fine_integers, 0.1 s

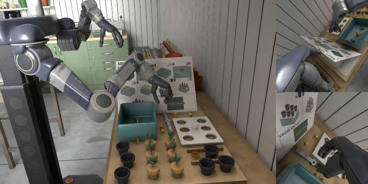R 556 -27 122, 1 -13 -99, 99 11 -1, 20, tips 15 30 123, 24 65 125, 7 65 125, -10 40 66, -22 39 59. L 300 227 362, 0 0 -100, -92 40 0, 96, tips 15 12 123, 21 -106 124, 4 -106 125, -13 -107 122, -28 -104 102. Base. Camera 477 -1002 560, -3 93 -37, 100 1 -6
55607,-2661,12227,20291,22756,-1375,1987,1528,2984,12334,2356,6471,12481,650,6471,12466,-995,4031,6558,-2163,3935,5928,30029,22696,36167,17258,-26220,14,9600,1505,1200,12308,2110,-10567,12423,401,-10621,12529,-1253,-10690,12154,-2814,-10438,10222,0,0,0

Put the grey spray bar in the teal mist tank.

56534,-2172,10966,20683,22187,-1461,2429,1513,2704,12378,2375,6615,12503,648,6594,12485,-1008,4043,6638,-2148,3950,6011,30022,22683,36170,17254,-26217,9,9600,1505,1200,12308,2110,-10567,12423,401,-10621,12530,-1254,-10690,12154,-2815,-10437,10222,-3,3,1
